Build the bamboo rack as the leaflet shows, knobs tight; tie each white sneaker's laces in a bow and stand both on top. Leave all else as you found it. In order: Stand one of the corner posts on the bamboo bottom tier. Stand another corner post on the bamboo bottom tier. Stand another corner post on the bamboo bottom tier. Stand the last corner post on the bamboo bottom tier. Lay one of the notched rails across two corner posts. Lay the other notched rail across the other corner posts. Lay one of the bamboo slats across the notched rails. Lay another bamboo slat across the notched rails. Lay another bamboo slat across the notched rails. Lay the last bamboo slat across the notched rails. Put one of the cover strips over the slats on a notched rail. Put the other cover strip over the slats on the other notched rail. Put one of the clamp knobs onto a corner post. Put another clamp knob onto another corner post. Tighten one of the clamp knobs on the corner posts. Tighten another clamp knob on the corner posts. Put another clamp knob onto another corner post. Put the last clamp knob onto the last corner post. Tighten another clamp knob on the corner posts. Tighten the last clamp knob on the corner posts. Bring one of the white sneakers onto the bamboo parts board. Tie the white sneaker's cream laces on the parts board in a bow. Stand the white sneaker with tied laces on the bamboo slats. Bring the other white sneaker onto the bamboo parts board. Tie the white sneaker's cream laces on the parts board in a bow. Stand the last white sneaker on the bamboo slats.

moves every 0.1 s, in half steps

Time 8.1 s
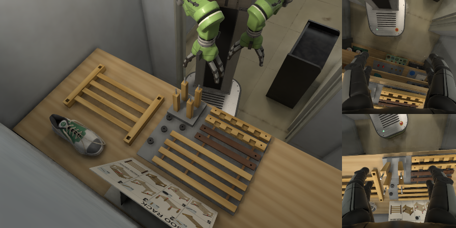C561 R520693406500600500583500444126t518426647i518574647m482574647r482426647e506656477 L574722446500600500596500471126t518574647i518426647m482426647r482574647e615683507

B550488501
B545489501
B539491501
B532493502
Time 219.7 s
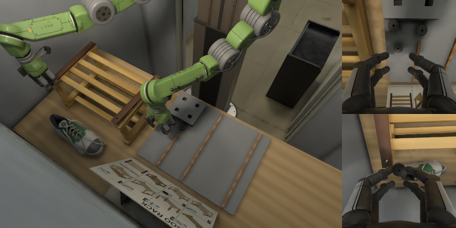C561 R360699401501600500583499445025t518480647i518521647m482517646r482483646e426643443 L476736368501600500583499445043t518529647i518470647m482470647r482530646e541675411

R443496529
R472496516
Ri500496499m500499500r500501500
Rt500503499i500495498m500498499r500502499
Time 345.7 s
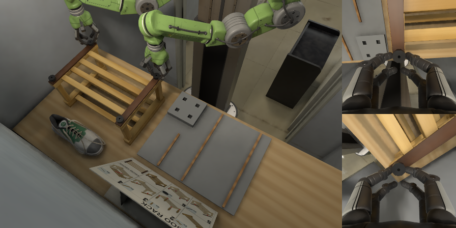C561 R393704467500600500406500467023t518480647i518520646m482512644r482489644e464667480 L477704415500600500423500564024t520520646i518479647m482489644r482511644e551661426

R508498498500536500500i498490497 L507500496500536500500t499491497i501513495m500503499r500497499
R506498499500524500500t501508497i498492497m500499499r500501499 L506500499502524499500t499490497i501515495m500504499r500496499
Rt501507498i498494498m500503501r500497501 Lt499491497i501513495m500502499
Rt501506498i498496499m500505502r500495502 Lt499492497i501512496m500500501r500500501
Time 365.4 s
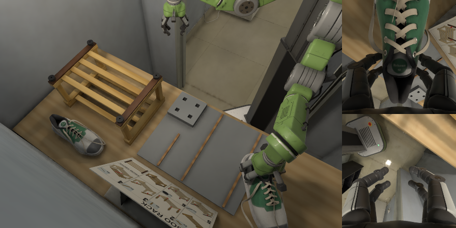C561 R494698472500600500400500502044t518470647i518530647m482530647r482471646e566663473 L564707309500600500402500481071t519546647i518460646m482458646r482543646e600666372

hold
hold
hold
hold
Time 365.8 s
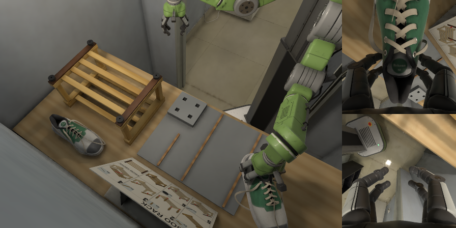C561 R494698472500600500400500502044t518470647i518530647m482530647r482471646e566663473 L563707309500600500402500481071t519546647i518460646m482458646r482543646e600666372

hold
hold
hold
hold
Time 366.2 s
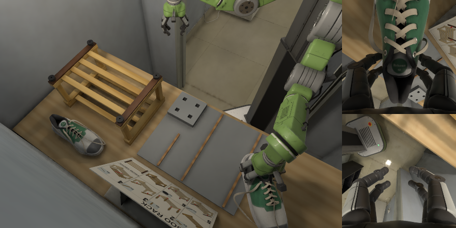C561 R494699472500600500400500502044t518470647i518530647m482530647r482471646e566663473 L564707309500600501402500481071t519546647i518460646m482458646r482543646e600666372

hold
hold
hold
hold
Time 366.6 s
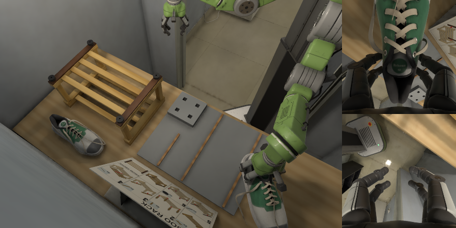C561 R494698472500600500400500502044t518470647i518530647m482530647r482471646e566663473 L563707309500600500402500481071t519546647i518460646m482458646r482543646e600666372

hold
hold
hold
hold
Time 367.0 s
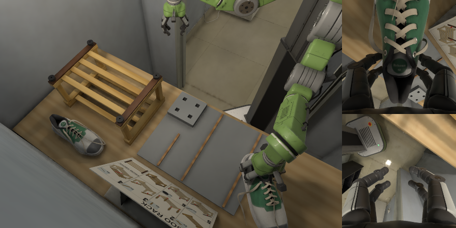C561 R494699472500600500400500502044t518470647i518530647m482530647r482471646e566663473 L563707309500600500402500481071t519546647i518460646m482458646r482543646e600666372

hold
hold
hold
hold
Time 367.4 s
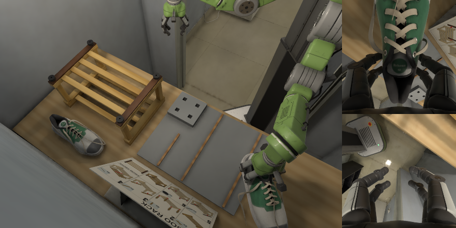C561 R494698472500600500400500502044t518470647i518530647m482530647r482471646e566663473 L564707309500600500402500481071t519546647i518460646m482458646r482543646e600666372

hold
hold
hold
hold
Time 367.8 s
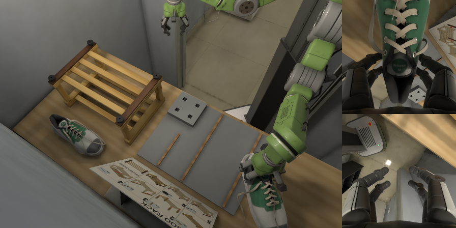C561 R494698472500600500400500502044t518470647i518530647m482530647r482471646e566663473 L563707309500600500402500481071t519546647i518460646m482458646r482543646e600666372

hold
L501496502
L499496503 B500500502
L495496503 B500500503
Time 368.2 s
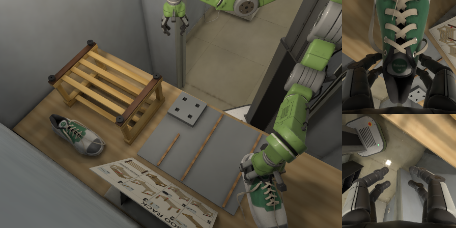C561 R494699472500600500400500501044t518470647i518530647m482530647r482471646e566663473 L564707309500600501402500480071t519546647i518460646m482458646r482543646e600666372

B500500503
L503496501 B500500500
hold
L504494500
hold
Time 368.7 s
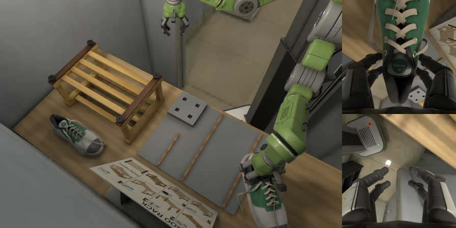C561 R494699471500600500400500501044t518470647i518530647m482530647r482471646e565663473 L564707309500600501402500480071t519546647i518460646m482458646r482543646e600667372

L504496503
hold
hold
hold
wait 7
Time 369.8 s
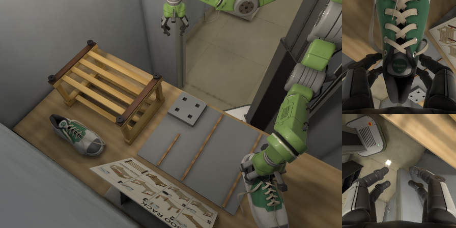C561 R494698471500600500400500501044t518470647i518530647m482530647r482471646e565663473 L564707309500600500402500480071t519546647i518460646m482458646r482543646e600667372

L494496485
L487496466
L482494453
L482496456
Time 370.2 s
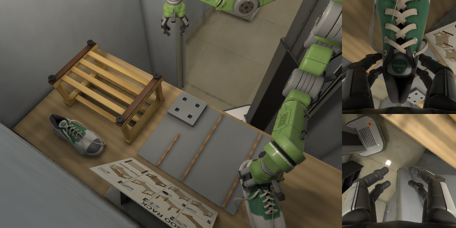C561 R494699471500600500400500501044t518470647i518530647m482530647r482471646e565663473 L561707301500600501402500480071t519546647i518460646m482458646r482543646e597666367

L482496457
L484494461
L493494477
hold
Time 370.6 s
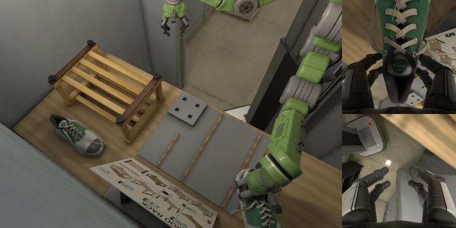C561 R493698471500600500400500501044t518470647i518530647m482530647r482471646e566663473 L558707295500600501402500480071t519546647i518460646m482458646r482543646e593665359

L501494502
hold
hold
hold
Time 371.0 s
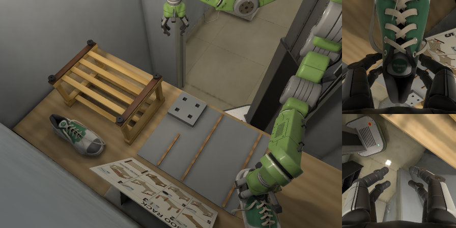C561 R494698471500600500400500501044t518470647i518530647m482530647r482471646e566663473 L558707295500600500402500480071t519546647i518460646m482458646r482543646e593666359

L496496505 B500500503
L488496506498502501500 B500500507
L488496506498504501500 B499500508
L493496504
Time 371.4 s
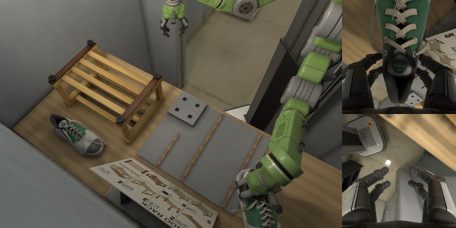C561 R493699469500600500400500499044t518470647i518530647m482530647r482471646e565663472 L558707294500600500402500480071t519546647i518460646m482458646r482543646e594666359

hold
hold
hold
hold
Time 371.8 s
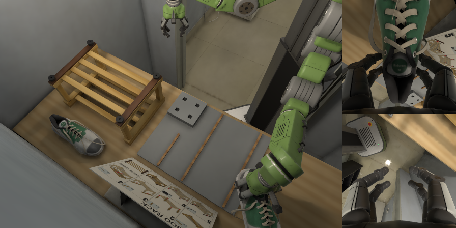C561 R493698469500600500400500499044t518470647i518530647m482530647r482471646e565663472 L558707295500600500402500480071t519546647i518460646m482458646r482543646e594666359

hold
hold
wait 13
L499496503
L497496504 B500500502
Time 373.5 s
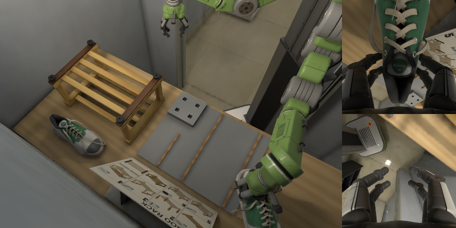C561 R493698469500600500400500499044t518470647i518530647m482530647r482471646e565663472 L557707295500600500402500480071t519546647i518460646m482458646r482543646e594666359

L497496504498502501500 B500499503
L495496503 B500499504
L491496505497502499500 B500499506
L488496506499504498500 B501499507
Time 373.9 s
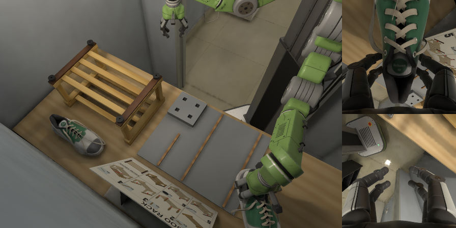C561 R492698468500600500400500498044t518470647i518530647m482530647r482471646e564663472 L558707295500600500402500480071t519546647i518460646m482458646r482543646e594666359

L486496507500504500500 B501499508
L483494506498504501500 B501499509
L483496506498504501500 B500498511
L481496507498504501500 B500498512
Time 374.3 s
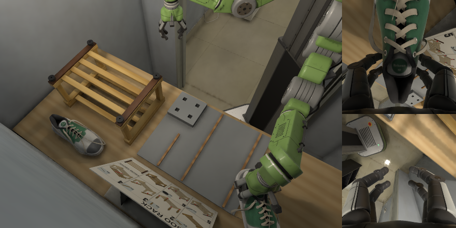C561 R491699465500600500400500495044t518470647i518530647m482530647r482471646e563663471 L557707294500600500402500480071t519546647i518460646m482458646r482543646e595666359

L480496510498506501500 B501498513
L478496509498506501500 B501498514
L473496509498506501500 B501498515
L471496508498508501500 B501498516
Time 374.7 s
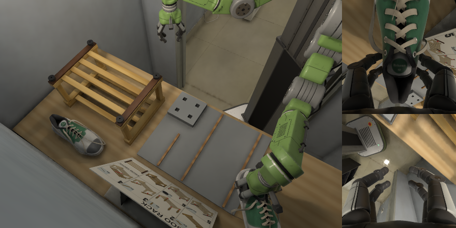C561 R489698461500600500400500491044t518470647i518530647m482530647r482471646e560663470 L558707295499600500402499480071t519546647i518460646m482458646r482543646e596666358

L469496509498508501500 B501497517
L468496512500508500500 B501497518
L468494512497508499500 B501497518
L466494513497508499500 B501497519
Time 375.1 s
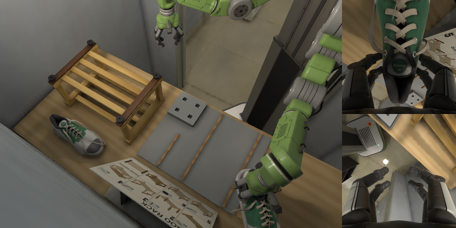C561 R487698456500600500401500486044t518470647i518530647m482530647r482471646e557663468 L557707294499600501402500481071t519546647i518460646m482458646r482543646e596665358

L464496514498508501500 B501497520
L463496512498508501500 B501497521
L463496512498510501500 B501497522
L462496513498510501500 B501497522
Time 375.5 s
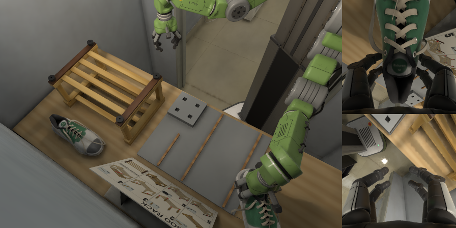C561 R484698448500600500402500479044t518470647i518530647m482530647r482471646e554663466 L558707295500600500402500480071t519546647i518460646m482458646r482543646e597665357

L460496514498510501500 B502496522
L460496514500510500500 B502496523
L458494515498510501500 B501497524
L458494515498510501500 B501497523
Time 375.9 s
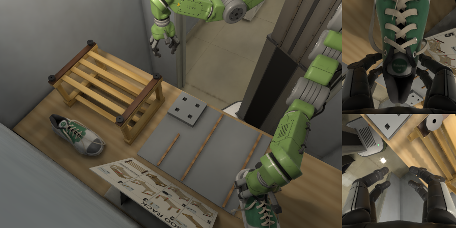C561 R482699440500600500404500472044t518470647i518530647m482530647r482471646e551663463 L557707295500600500402500480071t519546647i518460646m482458646r482543646e598665357

L460496514498510501500 B501496523
L460496514498510501500 B501496524
L458496515498510501500 B502496524
L455494514498510501500 B502496524
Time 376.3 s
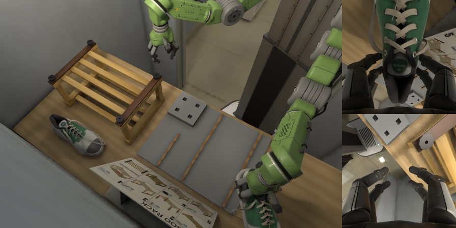C561 R481698433500600500406500466044t518470647i518530647m482530647r482471646e548663460 L558707295499600500402500481071t519546647i518460646m482458646r482543646e599664357

L455496514498510501500 B501497524
L457496513498510501500 B501497524
L460496514498510501500 B502496524
L460496514498510501500 B501496523
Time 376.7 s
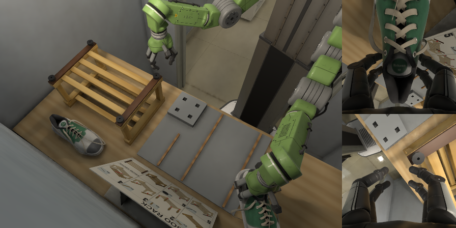C561 R480699425500600500409500459044t518470647i518530647m482530647r482471646e544663456 L557707294499600500402500480071t519546647i518460646m482458646r482543646e599664356

L460496514498510501500 B501497523
L461494516498510501500 B501497522
L463496515498510501500 B501496522
L462496513498508501500 B501496522
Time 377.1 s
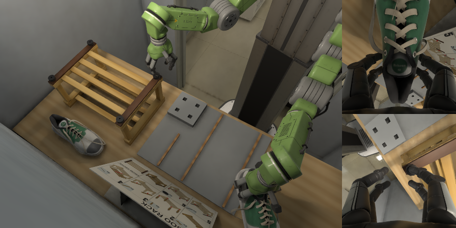C561 R480698416500600500413500451044t518470647i518530647m482530647r482471646e542663453 L557707295499600500402499481071t519546647i518460646m482458646r482543646e600663357

L463496512498508501500 B502497521
L465494511498510501500 B502497520
L465496511500510500500 B501497519
L467496510498508501500 B501497518
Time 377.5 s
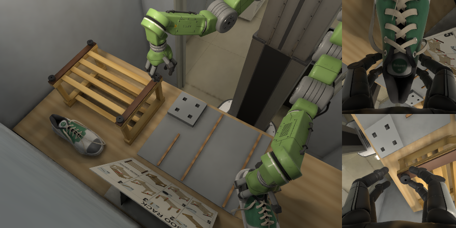C561 R480699410500600500416500447044t518470647i518530647m482530647r482471646e540663450 L557707295499600500402499481071t519546647i518460646m482458646r482543646e600663356

L469496514498506501500 B501498518
L472494512497506499500 B501498517
L473494509497506499500 B501497516
L475496508498506501500 B501497515
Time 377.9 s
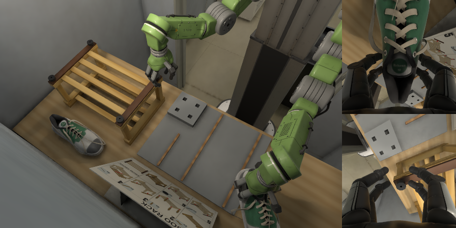C561 R481698403500600500419500441044t518470647i518530647m482530647r482471646e538663447 L557707295500600500402500480071t519546647i518460646m482458646r482543646e600662357

L473496509498506501500 B500498514
L478496509498506501500 B500498512
L482496509498506501500 B501498511
L483496506 B501499511
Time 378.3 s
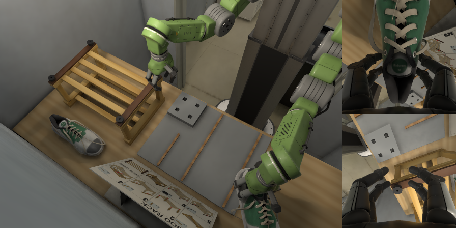C561 R481698399500600500421500438044t518470647i518530647m482530647r482471646e537663445 L557707295499600500402499481071t519546647i518460646m482458646r482543646e600662357

L485496506500504500500i500535490m500534493 B501499510
L487496505500504500500 B500499508
L489496506 B500499506
L492496506497502499500 B500499505
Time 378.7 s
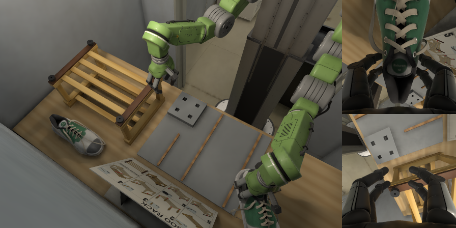C561 R482699396500600500423500436044t518470647i518530647m482530647r482471646e536663443 L557707294499600501402500481071t519546647i518460646m482458647r482543646e600661357

L494494505 B501499504
L496494505498502501500 B500499503
L496496502
L503498501
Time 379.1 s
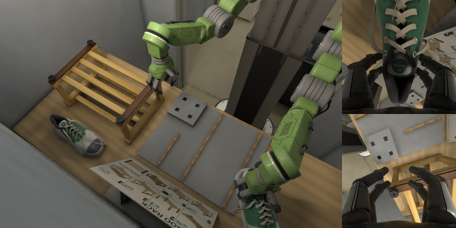C561 R482699395500600500424500436044t518470647i518530647m482530647r482471646e536663443 L557707295499600501402499481071t519546647i518460646m482458647r482543646e600661357

L500496500 B499502500
L494496501 B497505501
L488496502 B496507500
L485496501 B494509500
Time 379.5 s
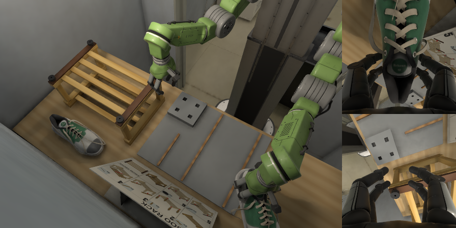C561 R484699395500600500424500435044t518470647i518530647m482530647r482471646e538663443 L557707295499600501402499481071t519546647i518460646m482458647r482543646e601661356

L479496502 B493510500
L476494501 B492511500
L474496502 B492512500
L471496501 B493511500
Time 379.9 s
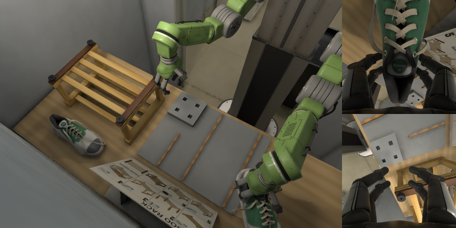C561 R489698395500600500424500435044t518470647i518530647m482530647r482471646e544663443 L558707295499600501402500481071t519546647i518460646m482458647r482543646e604660355

L474496502 B493510500
L478496500 B494509500
L483496502 B495507500
L488494504 B497505500
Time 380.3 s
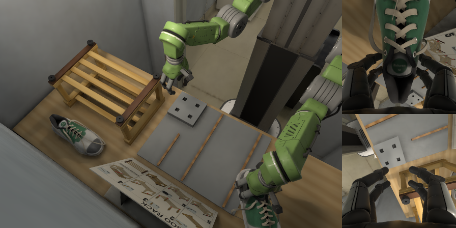C561 R495698394500600500424500435044t518470647i518530647m482530647r482471646e549663443 L558707294499600501402499481071t519546647i518460646m482458647r482543646e606659354

hold
L499496503
hold
hold
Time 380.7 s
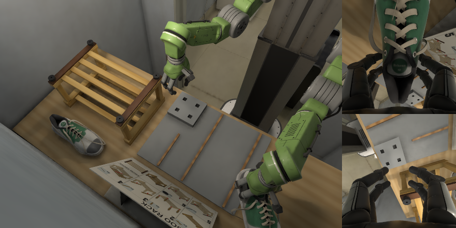C561 R496699394500600500424500435044t518470647i518530647m482530647r482471646e549663443 L558707295499600501402499481071t519546647i518460646m482458647r482543646e606659353

hold
hold
L501492524496508500500
L497488547496518500500
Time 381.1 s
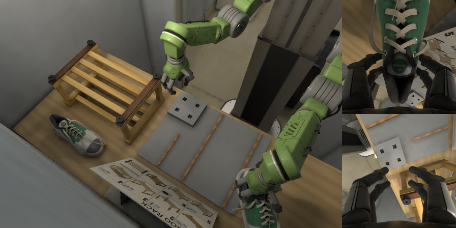C561 R496699394500600500424500435044t518470647i518530647m482530647r482471646e549663443 L558707296499600500402499482071t519546647i518460646m482458647r482543646e606659355

L492486567493526499500
L489484575493530499500
L490484577493530499500
L490484577493530499500
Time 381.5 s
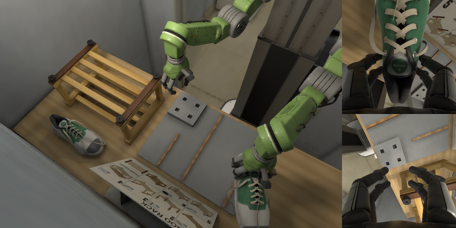C561 R496699395500600500424500435044t518470647i518530647m482530647r482471646e549663443 L556704311498600495400499503071t519546647i518460646m482458647r482543646e610662366

L486488577495530498500
L480490575495530498500
L474492572496528500500
L469494570496526500500
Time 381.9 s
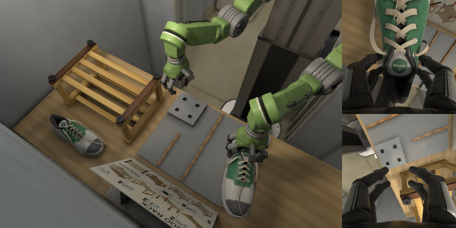C561 R496699395500600500424500435044t518470647i518530647m482530647r482471646e549663443 L552702326498600492403500524071t519546647i518460646m482458647r482543646e612663375

L461496568496526500500
L456498563496524502500
L452500561496520502500
L452502559495520503500
